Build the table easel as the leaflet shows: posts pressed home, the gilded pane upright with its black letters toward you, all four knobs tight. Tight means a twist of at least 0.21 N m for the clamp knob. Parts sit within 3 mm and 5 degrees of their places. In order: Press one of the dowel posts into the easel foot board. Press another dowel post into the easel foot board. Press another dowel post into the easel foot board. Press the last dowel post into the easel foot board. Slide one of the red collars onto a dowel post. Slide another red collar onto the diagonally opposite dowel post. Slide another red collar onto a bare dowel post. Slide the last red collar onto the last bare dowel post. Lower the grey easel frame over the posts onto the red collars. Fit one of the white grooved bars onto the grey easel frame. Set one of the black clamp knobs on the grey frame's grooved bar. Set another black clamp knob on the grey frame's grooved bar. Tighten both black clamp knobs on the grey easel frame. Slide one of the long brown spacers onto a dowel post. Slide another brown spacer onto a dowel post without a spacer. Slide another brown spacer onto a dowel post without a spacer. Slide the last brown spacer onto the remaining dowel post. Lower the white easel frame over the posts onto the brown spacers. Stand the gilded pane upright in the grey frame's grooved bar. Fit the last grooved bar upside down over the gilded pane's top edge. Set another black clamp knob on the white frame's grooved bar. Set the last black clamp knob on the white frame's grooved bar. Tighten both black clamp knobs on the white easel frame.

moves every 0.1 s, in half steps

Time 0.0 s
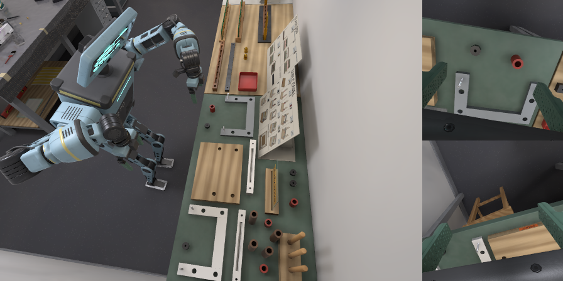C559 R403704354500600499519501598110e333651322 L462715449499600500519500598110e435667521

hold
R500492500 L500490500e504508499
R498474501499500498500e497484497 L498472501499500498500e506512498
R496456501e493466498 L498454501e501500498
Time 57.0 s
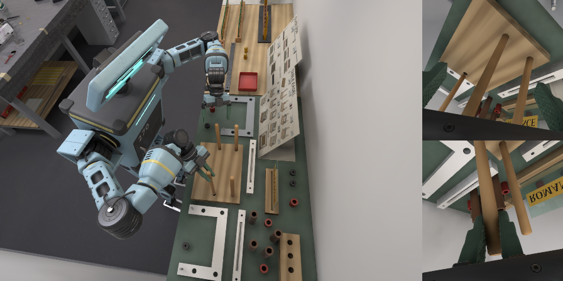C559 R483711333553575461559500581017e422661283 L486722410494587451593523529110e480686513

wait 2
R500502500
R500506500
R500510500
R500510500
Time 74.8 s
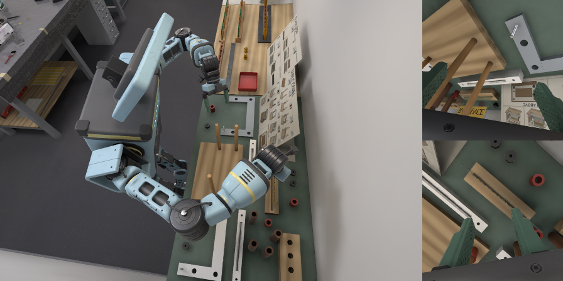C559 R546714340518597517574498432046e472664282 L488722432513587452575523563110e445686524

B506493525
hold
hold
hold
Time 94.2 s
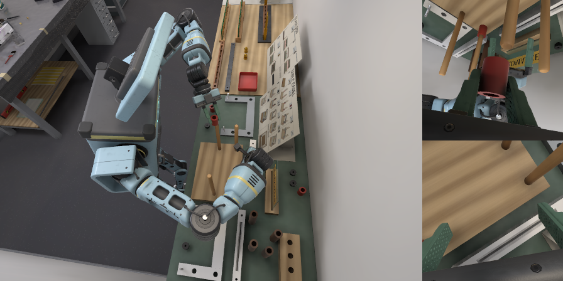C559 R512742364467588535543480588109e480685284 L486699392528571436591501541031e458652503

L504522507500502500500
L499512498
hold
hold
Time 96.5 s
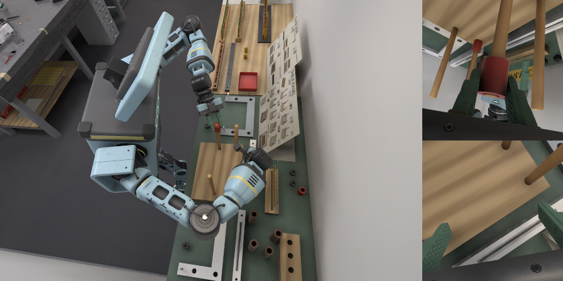C559 R512742364467588535543481588109e480684284 L488717393528571435592501540031e462662504

L500592500e517562495
L500592500e515564495
L500592500e511570495
L500592500
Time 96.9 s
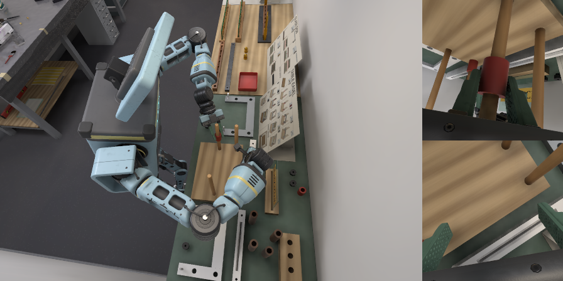C559 R512742364467588535543481588109e481685284 L488735393528571435592501540031e465677503

L500590500
L500588500
L500576500
L500556500
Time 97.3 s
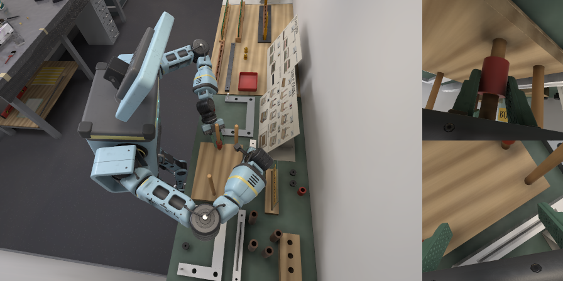C559 R512742364467588535543481588109e480684284 L488756393528571435592501540031e465692502

L500538500
L500520500
hold
hold
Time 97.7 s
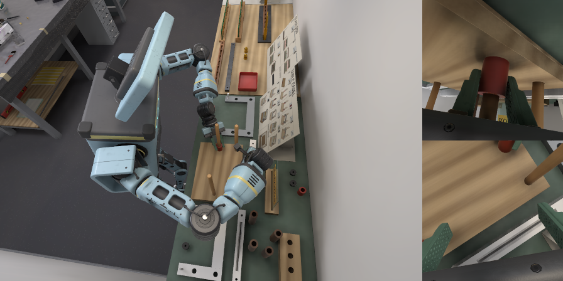C559 R512742364467588535543481588109e480684284 L488761393528571435592500540031e464696501

L500502500500498500515
hold
hold
hold
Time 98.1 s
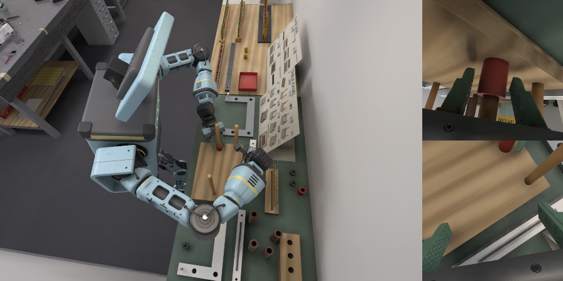C559 R512742364467588535543481588109e480684284 L488761393529571435591500541046e464697501

hold
L498492507
L493480517
L488464535500502500504
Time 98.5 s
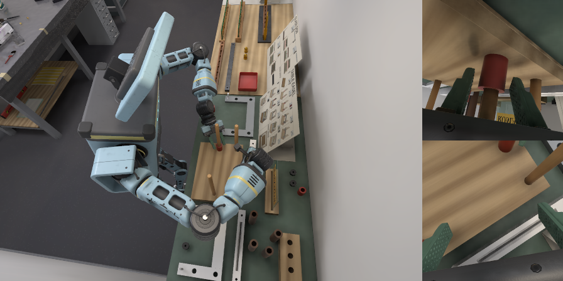C559 R512742364467587536543481588109e480684284 L486758396528571435591500541046e463695503

L487446554
L510444568507490504497e471422544
L544454579517476509500e481416527
L559468578525462515500e493424506
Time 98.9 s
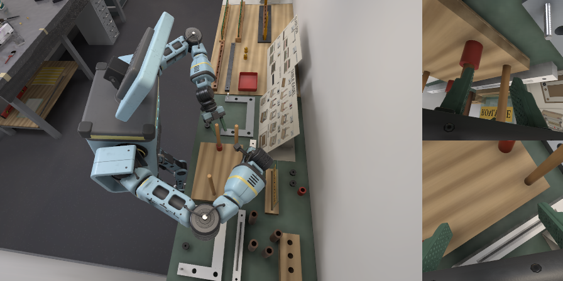C559 R511742364467587535543481588109e480685284 L491747411532577445586501551047e457680512

L555480571532452522500
L540490565533446528500
L528494565530446531500
L514500567526446532500
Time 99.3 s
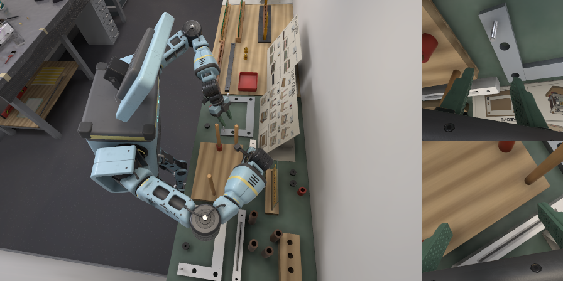C559 R512742364467587535543481588109e480685284 L498745424531591473564501577047e459669508

L504506568525444534500
L493510569522444537500
L483512570516446541500e501490496
L477514570511446543500e493498506
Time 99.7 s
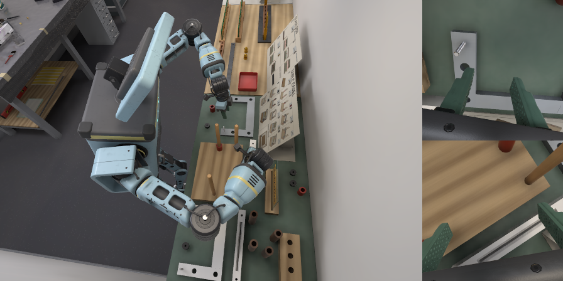C559 R512742364467588535543480588109e480684284 L496747441506600498522501598047e460666507

L474514568508446541500e489508514
L474516566504446541500e485516521
L475516564498446542500e481520527
L475514562494446542500
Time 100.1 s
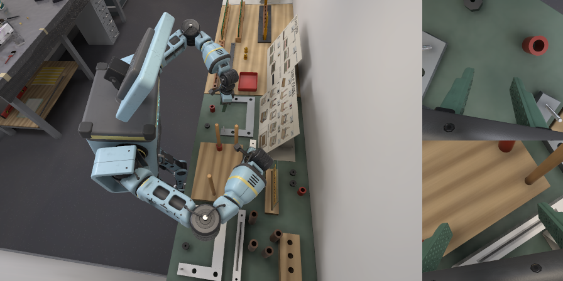C559 R512742364467587535543481588109e481685284 L491750454479598497486500599047e457669511

L476512559491446540500
L477512557487448539500
L477512555482448537500
L481510554477446534500
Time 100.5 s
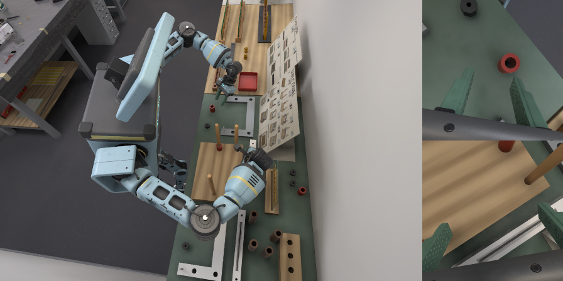C559 R512742364467588536543480588109e481685284 L486753468456584469443500582047e449676519

L483508553474446533500
L485506548474452526500e458524527
L489506541477460521500
L494504529483472513500
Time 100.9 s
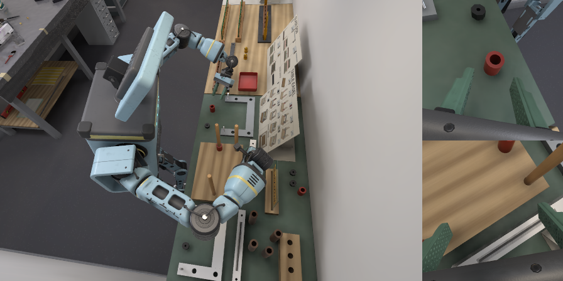C559 R512742364467588536543480588109e480684284 L483754478457567440419499558047e440682525

L495506518490482507500
L498500509495490504500
L499500504
hold
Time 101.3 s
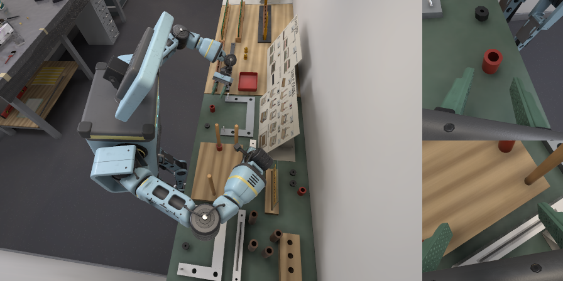C559 R512742364467588535543481588109e480684284 L482754479459564435415499553047e437684527

hold
L495508491
L489518483
L481528472
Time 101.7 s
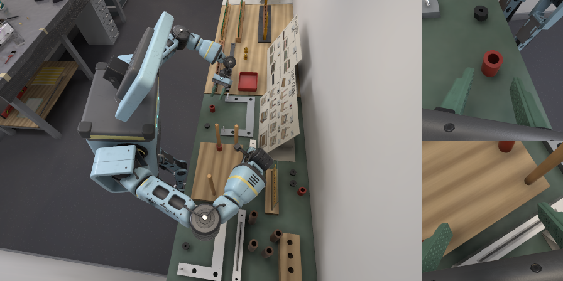C559 R512742364467588535543481588109e480684284 L481756477459564435415499553047e437685527

L480534466
L480532466498500501500
L481528470
L483528472
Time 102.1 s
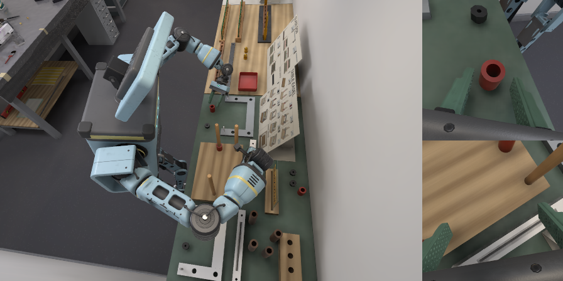C559 R512742364467588535543481588109e480684284 L476763470459563435415499553047e437687526

L484526474
L487520479
L492514486
L496508493
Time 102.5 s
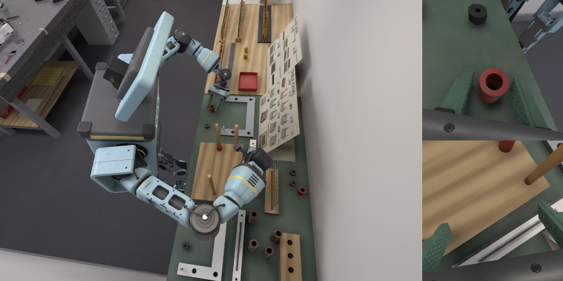C559 R512742364467588535543481588109e480684284 L474767466459563435415499553047e438690526

hold
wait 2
L500500500500500500460
L500500500500500500460
L500500500500500500460
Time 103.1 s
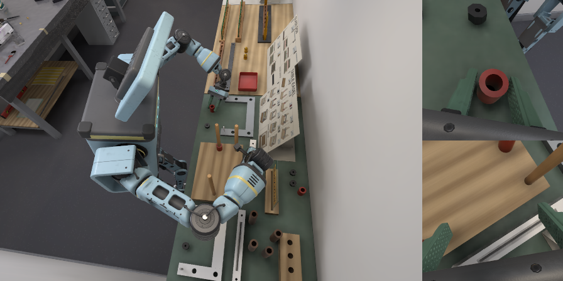C559 R512742364467588535543481588109e480684284 L474768465459563435415499553032e438690526

L500500500500500500468
hold
hold
L500492500
L500478500e499484502
